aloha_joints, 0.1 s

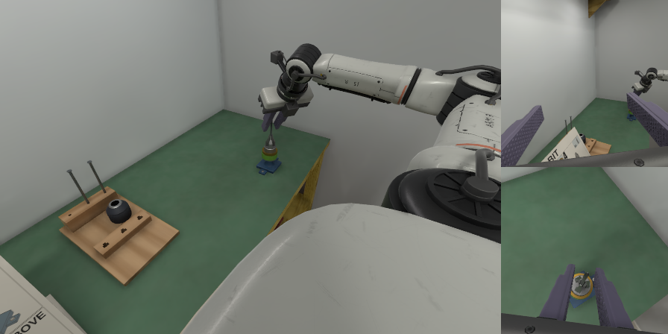R joints 87 102 -85 100 -109 66 39, 415 -666 157, 43 -34 -84, -61 -79 0, 30. L joints 38 48 20 128 -69 74 3, 381 177 472, 45 -89 -7, -88 -46 11, 128. Torso joints 373. Base. Head -58 38. Camera 116 -73 515, 42 -66 -62, -85 -53 0
[0.659, 0.832, 0.350, 2.239, -1.212, 1.294, 0.046, 1.00, 1.514, 1.783, -1.476, 1.744, -1.909, 1.144, 0.684, 0.24, 0.373, 0.000, 0.000, 0.000, -1.009, 0.668]

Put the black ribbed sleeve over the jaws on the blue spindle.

[0.666, 0.835, 0.347, 2.237, -1.211, 1.294, 0.049, 1.00, 1.562, 1.779, -1.459, 1.740, -1.900, 1.204, 0.661, 0.24, 0.372, 0.000, 0.000, 0.000, -1.009, 0.668]
